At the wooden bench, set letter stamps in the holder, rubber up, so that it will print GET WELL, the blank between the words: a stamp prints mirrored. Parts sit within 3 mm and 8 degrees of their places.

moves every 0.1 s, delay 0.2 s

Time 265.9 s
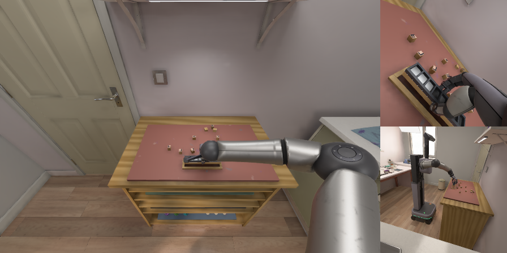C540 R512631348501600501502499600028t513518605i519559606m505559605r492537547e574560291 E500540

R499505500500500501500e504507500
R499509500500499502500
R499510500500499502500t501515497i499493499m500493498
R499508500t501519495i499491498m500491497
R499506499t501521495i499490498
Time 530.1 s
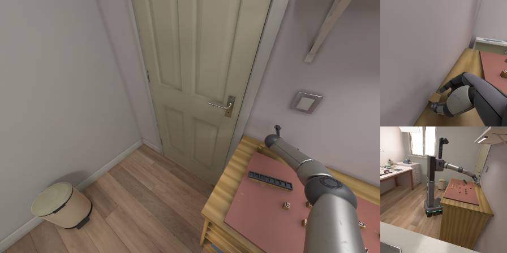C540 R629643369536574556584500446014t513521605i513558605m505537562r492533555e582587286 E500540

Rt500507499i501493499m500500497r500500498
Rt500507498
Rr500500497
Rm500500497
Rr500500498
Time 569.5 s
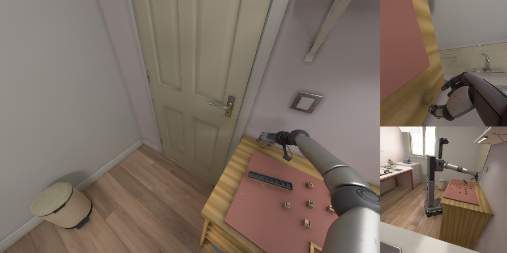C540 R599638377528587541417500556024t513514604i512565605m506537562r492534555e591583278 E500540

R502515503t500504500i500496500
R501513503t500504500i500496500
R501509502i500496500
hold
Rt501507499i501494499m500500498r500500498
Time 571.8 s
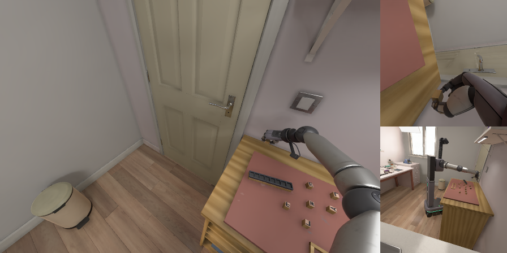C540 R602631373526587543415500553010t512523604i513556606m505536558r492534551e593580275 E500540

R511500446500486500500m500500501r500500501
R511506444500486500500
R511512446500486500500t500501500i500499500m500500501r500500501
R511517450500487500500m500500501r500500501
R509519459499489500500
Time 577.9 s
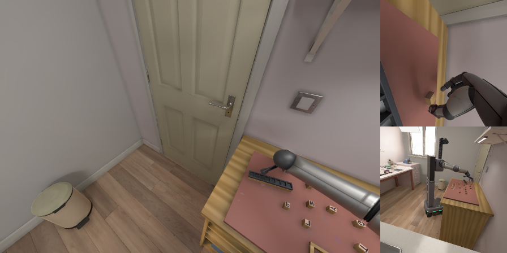C540 R606635339556581486524500597023t513514605i512564606m506536562r492533556e603579254 E500540

hold
R501503499t500506500i500494500
R503508499500499500500
R504511499t500506500i500493500
R504512499500498500500t500505500i500494500
R503510499t500503499i500496499
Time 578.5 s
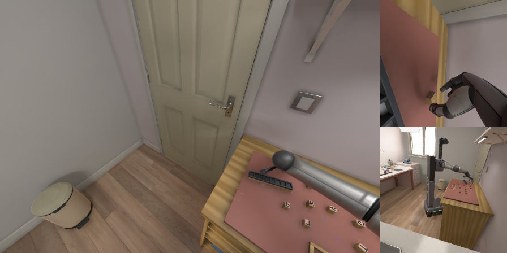C540 R607637339557581486524500597017t513518605i512560606m506536562r492533556e603579254 E500540

R502507499t500507498i501492498m500500499r500500498
Rt500501499i501497499m499500500r500500499
Rt500505499i501494499m500500499r500500499
Rt501506499i501493499m500500497r500500498
hold
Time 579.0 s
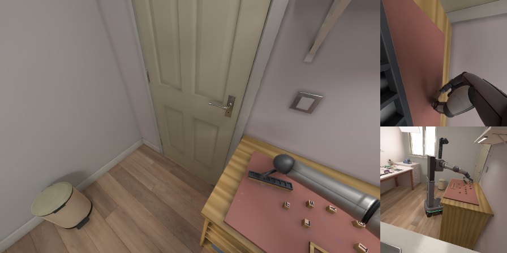C540 R608640339557581487522500598009t513524604i513553605m506536562r492533555e603579254 E500540

Rm500500497r500500497
Rm500500497
Rt500504499i500495498r500500498
Rt500503500i500497499r500501498
R499498499t500501500i500498499m500501500r500501499
R499493499t501503499i501497499r500501500
R499486500t501505499i500495499
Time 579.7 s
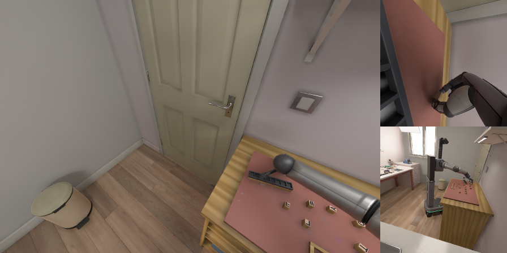C540 R608640339557581487522500598008t513524604i513553605m506536557r492534551e603579254 E500540

R499479500t501506499i501495499r500501500
R499474497500500501500t501506499i501494499m500500499r500501499
R501472492501500504500i501493498m500500498r500501498
R503475484502501509500i501494499
R504480476503502514500t500504499i500496499
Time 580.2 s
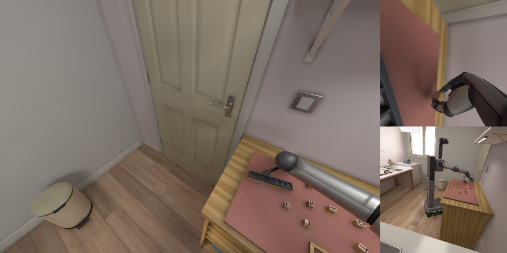C540 R608635338557581487522500598008t513524604i513553605m506537557r492535550e603579252 E500540

R506486468504502519500t500503499i500497499m500500501r500499501
R507492462505502522500t500502499i500497499m500500502r500499502
R508496456506502525500t500502500i500498500m500500503r500499503
R509498452507503528500
R509499449508503530500t500504499i500496499
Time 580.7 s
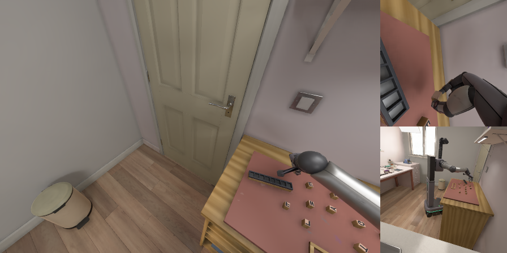C540 R610628328538592490524500597009t513523604i513553605m506537556r492535550e606580237 E500540

R510498448509503531500t500503500i500497499
R510499448509503531500t500502499m500500501
R510499448509504530500r500500501
R509501450509503529500t500501500i500498500m500500502
R508505453509503528500
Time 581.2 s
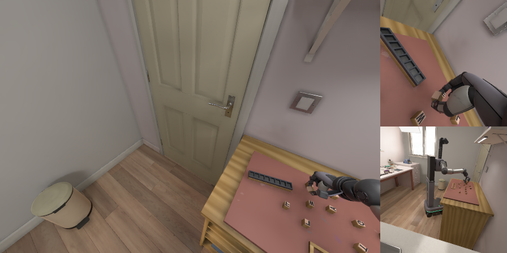C540 R613628308497600501528500596009t513523605i513553605m506537558r492535552e600588211 E500540

R507510457508502526500i500499500r500499501
R506514461507502523500i500499499
R505515469506502519500
R503514477505501514500m499500501r500500501
R501510485503501509500
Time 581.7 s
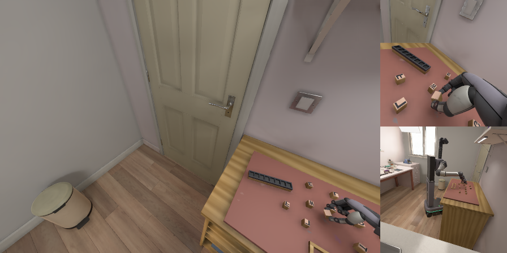C540 R615630288459590514532500595010t513523605i513553606m506537560r492534553e590597196 E500540

hold
hold
hold
hold
hold
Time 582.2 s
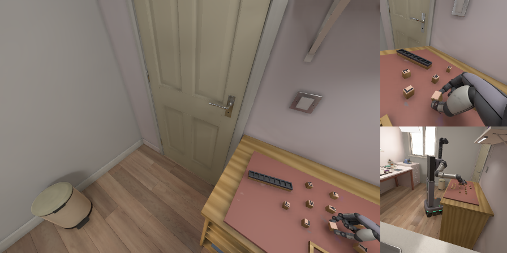C540 R616634282447583519533500594010t513523605i513553605m505537561r492534554e587601193 E500540

R499500501
R500502501
R500505501500500501500
R500507500
R500508500500500501500
R500508500500500501500
R499508501
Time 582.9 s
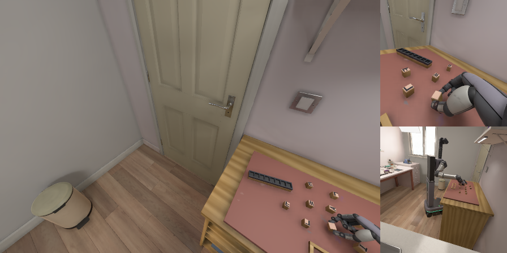C540 R616636282447582519533500594010t513523605i513553605m505537561r492534554e587601193 E500540

R500507501
R502504500
R503503500
R503502499
R502502499
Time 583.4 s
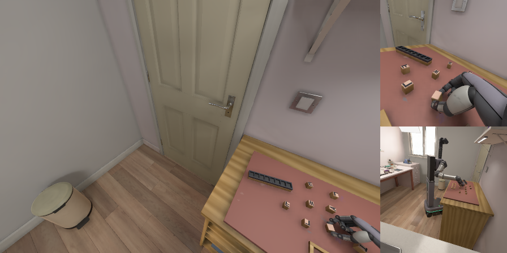C540 R617639281446582519533500594010t513523605i513553605m505537561r492534554e587602194 E500540

R501501500
hold
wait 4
R500500501
hold
hold
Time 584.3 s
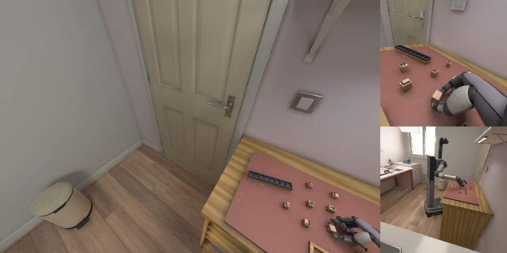C540 R618639281446582519533500594010t513523605i513553605m505537561r492534554e587602194 E500540

R499500501
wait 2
Rt500501500
Rt501500500i500500501
Rt500498500i500502500
Rt500497500i500503500
Rt500496500i500504500
Rt500493500i500509500
R499495501t500486500i500516500m500500501r500500501
R499491501t499486500i499516500
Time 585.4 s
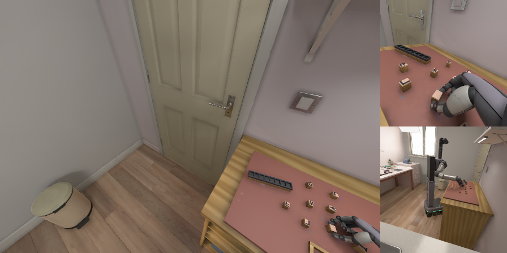C540 R618640281446582519533500594014t513520605i513555605m505537561r492534554e587602194 E500540

R499485501
R498480502i500505500
R494476506500500498500e502495500
R489476512499500495500t500500499e503493500
R479479524497500491500e506490503
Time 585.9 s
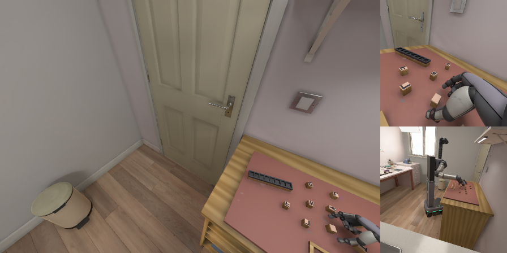C540 R618635281446582519533500594038t513505605i512573606m505537562r492534555e588601194 E500540

R469483537495500486500
R459489549493501482500
R453494557493501479500
R448498561493501478500e530472543
R447501562493501478500e531477558
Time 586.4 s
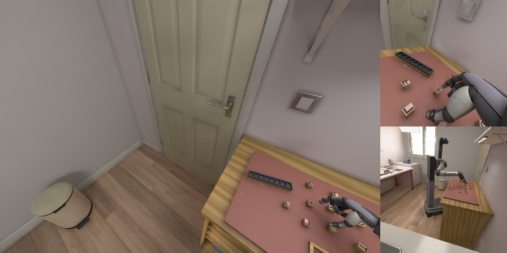C540 R610628292459590514534501594038t513505604i513574606m505537562r492534555e591595196 E500540

R449503560493501478500
R454504555494501480500
R462503544495501483500
R472503533497501488500
R483502519498501492500
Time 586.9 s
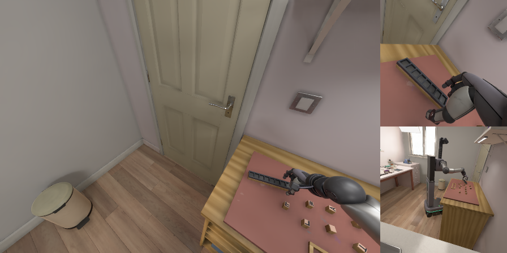C540 R590629317489599503535501594038t513505604i513574606m505537562r492534555e604585220 E500540

hold
R497499502500500499500
R499499500
hold
hold
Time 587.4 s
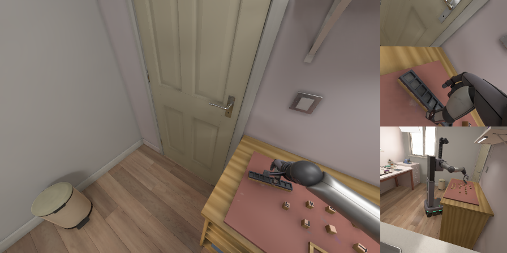C540 R583630325500600500536500593038t513505604i513574606m505537562r492534555e606581234 E500540

hold
hold
R499499499
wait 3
R500507500t500505501i500497500
R500514500t500513501i500489500
R500520500t500512500
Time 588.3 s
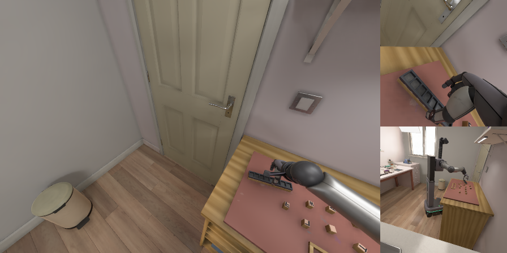C540 R583630325500600500535500593038t513505604i513574606m505537562r492534555e606581234 E500540

R499519500t500509500i500489500
R499516500t500507500
R499511499t500502500i500495500
R499506500t500500499i500497499
Rt501508498i501490498m500499499r500500499
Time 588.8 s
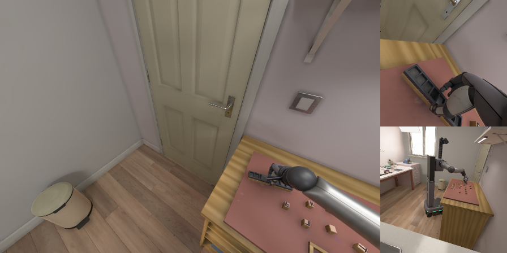C540 R584637325500600500535500594018t513518605i513560606m505537562r492534555e606581234 E500540

Rt501517496i502482495m500500497r500500497
Rt502524493i503477492
Rm500500497
Rt503525492i504477491m500500497r500500498
Rt502522494i504478493r500500498
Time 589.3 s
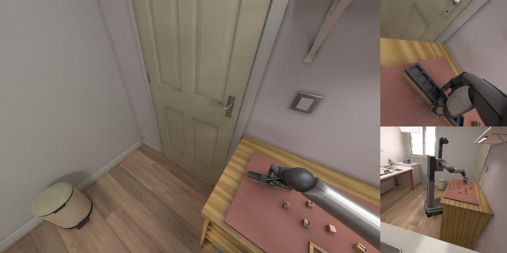C540 R584638325500600500535500594016t512519604i512557605m505537559r492534552e606581235 E500540

Rt502520494i503480493m500500497r500500498
R499501500t501519495i501481494r500500498
Rt501517496i501483495m500500498r500500498
R499499500t501515496i502485496m500500498r500501498
R500494500t501513497i502487497r500501498
R500488500t501512497i502488497m500501498
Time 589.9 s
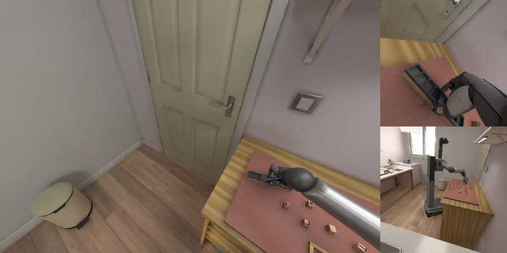C540 R584638325500600500535500594016t512519604i512558605m505537555r492534549e606581235 E500540

R499480500t501511498i502488497r500501499
R498475500i502488497
R499472500r500501499
R499476500t501513497
hold
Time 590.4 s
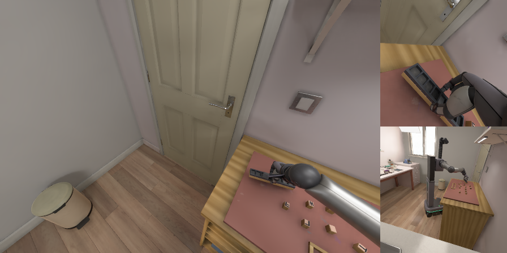C540 R584632325500600500536500593017t512518604i513558605m505538553r492536547e606581234 E500540

hold
Ri502487497
Rt501514497i502486496
hold
R499498500
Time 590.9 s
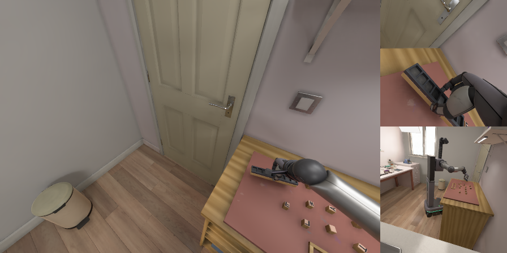C540 R584628325500600500536500593017t512519604i513558605m505538552r492536547e606581233 E500540

R498494499500497500500
R497489499500494500500i502486496
R495483498500489500500
R493477498500485500500
R492473497500480500500
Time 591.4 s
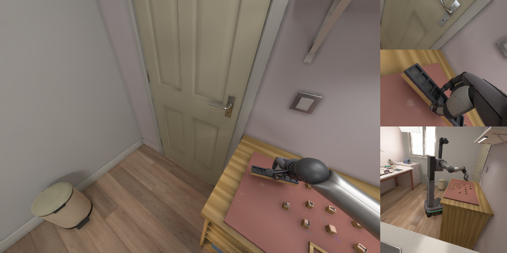C540 R583626325500600500532500595017t512519604i513558605m505538552r492536547e606581233 E500540

R491470497500477500500t502515496
R489470496500473500500
R488472495500471500500
R487476495500468500500t502516496i502484495
R487482495500466500500
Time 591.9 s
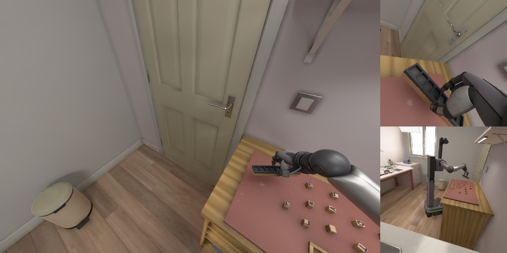C540 R580614323500600500500500600017t513519604i513558605m505538552r492536547e605582231 E500540

R486488495500463500500
R486494494500462500500
R485497494500460500500
R484499494501459500500
R484499494501458500500
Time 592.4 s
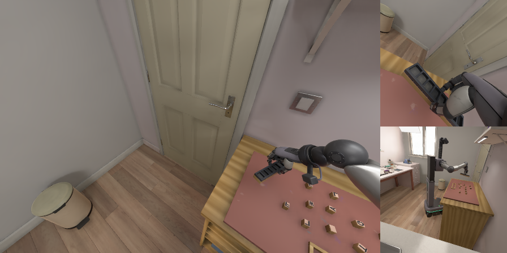C540 R574609321500600499451501587017t513519604i513558605m505538552r492536547e606581232 E500540

R484499494500458500500
R484499494500457500500
R484499494500457500500
R484499494500458500500
R484499494500459500500e496491528
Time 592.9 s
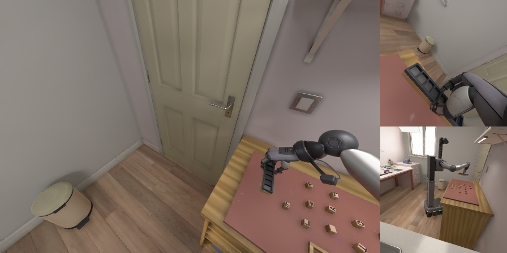C540 R568609318500600500410500543017t513519604i513558605m505538552r492536547e606578239 E500540

R484499494500459500500e495494529
R485499494500460500500e493494529
R485499494500462501500
R486499494500464501500
R487499494500466500500
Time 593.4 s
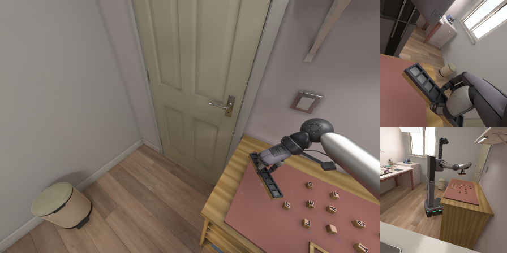C540 R562608316500600500401500485017t513519604i513558605m505538552r492536547e604574251 E500540

R488499495500468500500
R488499495500471500500
R489499496500474500500
R491499496500477500500
R492499496500480499500
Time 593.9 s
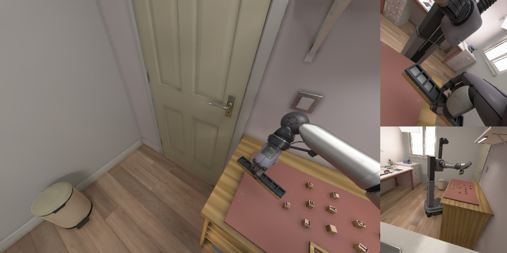C540 R557608314500600500419500441017t513519604i513558605m505538552r492536547e600571261 E500540

R494499497500485499500
R495499498500490500500
R497499499500494500500
hold
hold
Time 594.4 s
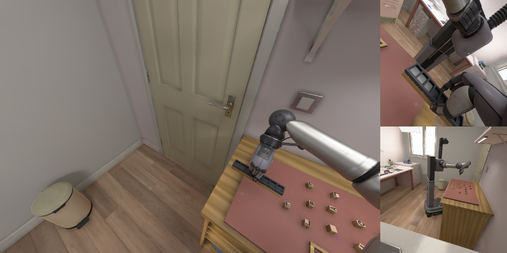C540 R555608313500600500436500423017t513519604i513558605m505538552r492536547e598569266 E500540

hold
R499499499 B499499500
B496496501
B489490502
B481482503
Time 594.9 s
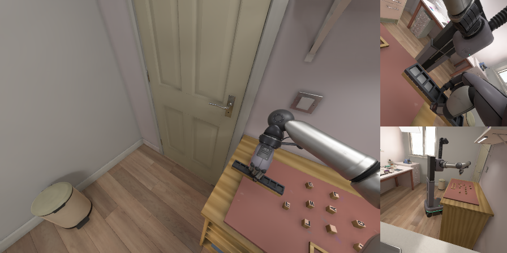C540 R555608313500600500437500422017t513519604i513558605m505538552r492536547e597569267 E500540

B473475503
B467469504
B462464506
B458460507
B454457506
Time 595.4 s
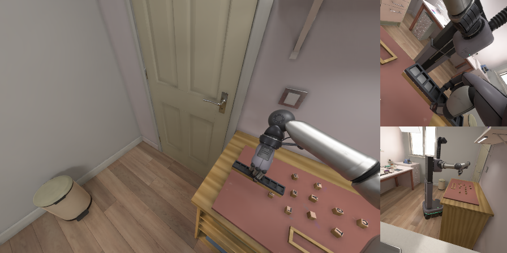C540 R555608312500600500437500422017t513519604i513558605m505538552r492536547e596569268 E500540

B452456506
B452455507
B453456507
B455458507
B458461506
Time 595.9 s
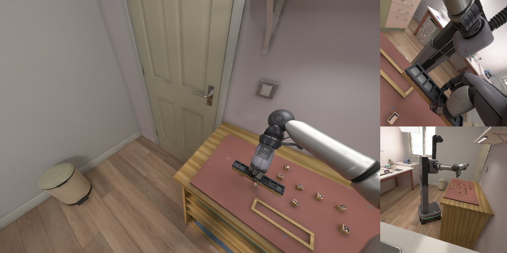C540 R555608313500600500437500422017t513519604i513558605m505538552r492536547e595569269 E500540

B463465505
B469470505
B475476504
B482483503
B490491501
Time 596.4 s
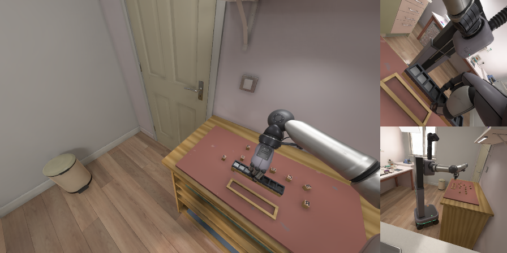C540 R554608313500600500437500422017t513519604i513558605m505538552r492536547e596569269 E500540

hold
hold
hold
hold
hold
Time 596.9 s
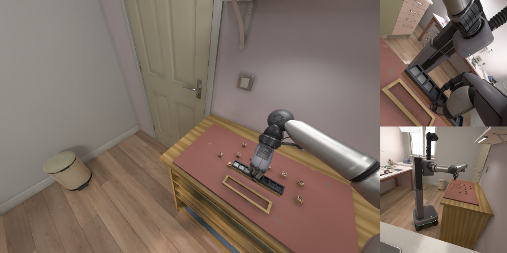C540 R554608313500600500437500422017t513519604i513558605m505538552r492536547e598569267 E500540

hold
hold
hold
R499503500e500504500
R499510499e500511500
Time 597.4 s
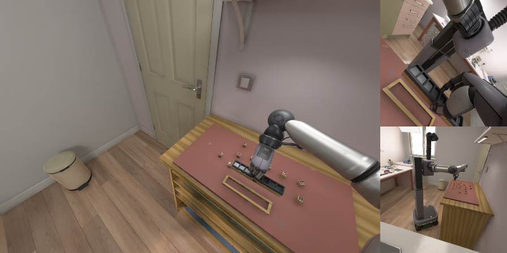C540 R555608313500600500437500422017t513519604i513558605m505538552r492536547e597569267 E500540

R499519499e500520500
R499527499e500526499
R499532500e500529500
R499533500e500530500
R499530500e500530500
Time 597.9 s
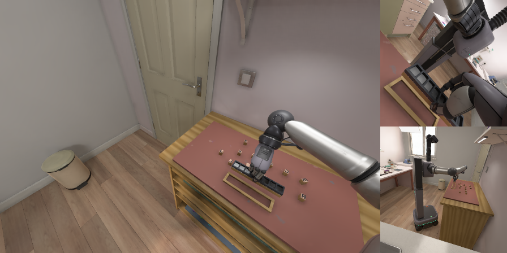C540 R555609313500600500437500422017t513519604i513558605m505538552r492536547e597568267 E500540

R499526499e500529500
R499519499e500526500
hold
hold
hold
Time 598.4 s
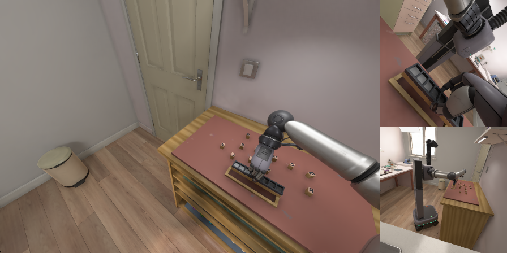C540 R555609313500600500437500422017t513519604i513558605m505538552r492536547e597568267 E500540

hold
R499505500501500501500
R499509499502500503500
R499512499503501504500
R498512499
R498510499502500503500
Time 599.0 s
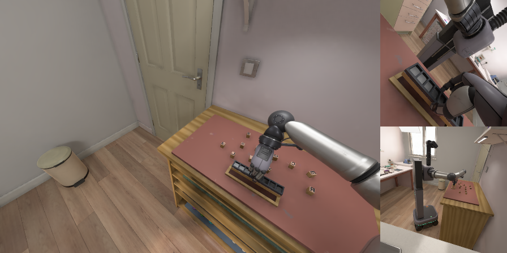C540 R555610313499600501437500422017t513519604i513558605m505538552r492536547e598570266 E500540

R498507500
R499504500
hold
hold
hold
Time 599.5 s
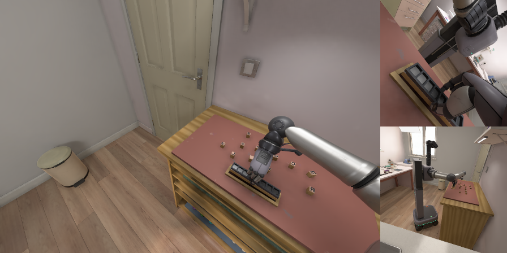C540 R554614313495600503437499422017t513519604i513558605m505538552r492536547e599571265 E500540

R499501499
R499503499
R499504499
R499504499
R499503499500501499500
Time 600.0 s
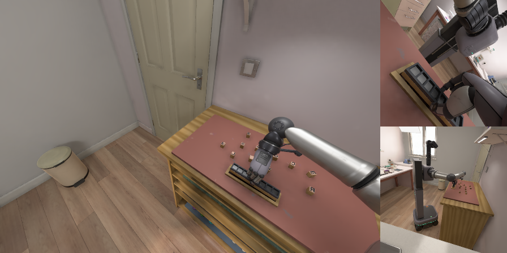C540 R554614313495600503437499423017t513519604i513558605m505538552r492536547e599572265 E500540

R499502500499501498500
R499502500498500497500
R499502500498500497500
R499502500498500498500
R499501500498500498500
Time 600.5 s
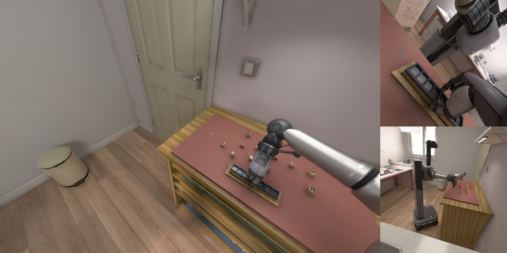C540 R554616313496600502436500423017t513519604i513558605m505538552r492536547e598572265 E500540

hold
hold
hold
R498501499
R498503499
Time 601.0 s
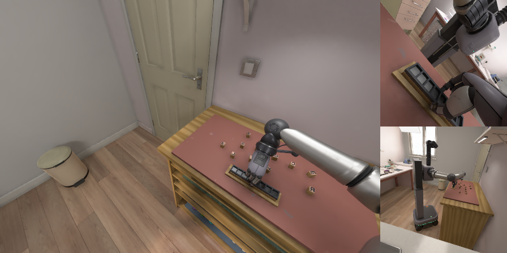C540 R554617313499600500436499423017t513519604i513558605m505538552r492536547e598572267 E500540

R498504500
hold
R499501500
hold
hold
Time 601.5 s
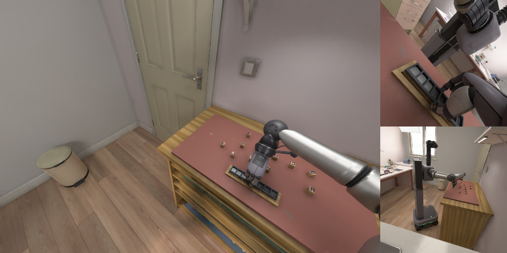C540 R554618313499600500436499423017t513519604i513558605m505538552r492536547e598572267 E500540

Rt500513497i501487497
Rt500504499i500496499
Rt500499500i500501500
Rt500498500i500502500
Rt500497500i500503500
Rt500496500i500504500
R499496499t500489500i500512500m500499504r500499504
R499492499t500489500i500513500m500498506
R499486499t500491500m500499507r500500505
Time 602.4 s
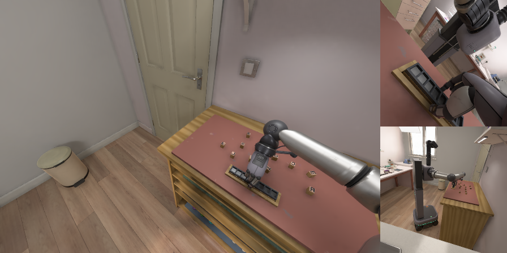C540 R554618313499600500436499423023t513514604i513563605m505538553r492536547e598572267 E500540

R499483501m500500505r500499505
R496481511m500500504
R492482523500499500500r500499503
R487486538500498499500m500500502
R483492550500497499500
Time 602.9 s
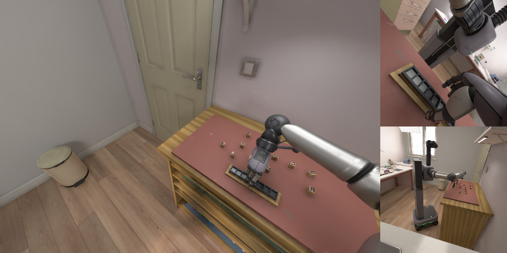C540 R554612315499600500436499423039t513504604i513574605m505536561r492534554e597570268 E500540

R480498557500497499500r500500501e457497551
R480502558501497499500
R482504550501497500500
R486503539
R491502524
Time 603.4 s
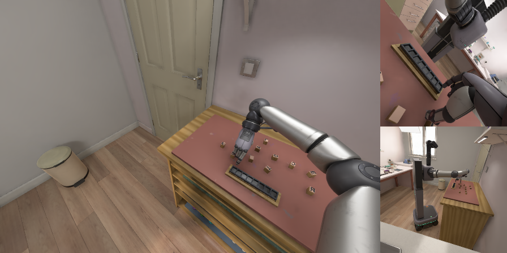C540 R547610336500600499440499420039t513504604i513574605m505536562r492534556e583567285 E500540

hold
hold
hold
hold
hold
